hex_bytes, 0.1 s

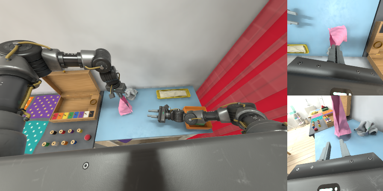R 44 683 281, -94 28 19, 20 0 98, 29. L -159 555 358, 8 100 2, -98 7 20, 2. Base. Head -5 57. Camera 838, 0 84 54, 100 0 0

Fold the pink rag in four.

800800800800800800BC78277CD79980B8027EBF69800800800800800
